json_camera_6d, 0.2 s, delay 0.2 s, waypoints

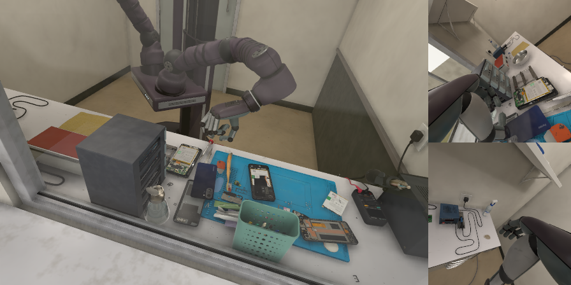R -659 -552 902, -12 79 60, -86 22 -46, 114, tips 15 -24 137, 21 109 141, 4 109 141, -13 110 136, -28 111 118. L 5 -6 748, -29 85 44, 96 25 15, 4, tips 17 -27 121, 17 -56 122, 6 -35 80, -9 -32 70, -22 -32 63. Camera 1347, 12 -79 -60
{"right": {"position": [-0.659, -0.552, 0.902], "rotation": [0.491, 0.575, -0.655, -0.863, 0.216, -0.457], "gripper": 0.114, "thumb": [0.015, -0.024, 0.137], "index": [0.021, 0.109, 0.141], "middle": [0.004, 0.109, 0.141], "ring": [-0.013, 0.110, 0.136], "little": [-0.028, 0.111, 0.118]}, "left": {"position": [0.005, -0.006, 0.748], "rotation": [-0.020, -0.469, 0.883, 0.956, 0.249, 0.154], "gripper": 0.004, "thumb": [0.017, -0.027, 0.121], "index": [0.017, -0.056, 0.122], "middle": [0.006, -0.035, 0.080], "ring": [-0.009, -0.032, 0.070], "little": [-0.022, -0.032, 0.063]}}

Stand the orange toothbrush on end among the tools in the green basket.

{"right": {"position": [-0.660, -0.552, 0.902], "rotation": [0.491, 0.575, -0.654, -0.863, 0.216, -0.457], "gripper": 0.114, "thumb": [0.015, -0.024, 0.137], "index": [0.021, 0.109, 0.141], "middle": [0.004, 0.109, 0.141], "ring": [-0.013, 0.110, 0.136], "little": [-0.028, 0.111, 0.118]}, "left": {"position": [0.038, 0.048, 0.752], "rotation": [0.051, -0.437, 0.898, 0.990, 0.142, 0.013], "gripper": 0.005, "thumb": [0.017, -0.026, 0.122], "index": [0.016, -0.058, 0.123], "middle": [0.007, -0.035, 0.081], "ring": [-0.009, -0.032, 0.070], "little": [-0.022, -0.032, 0.063]}}
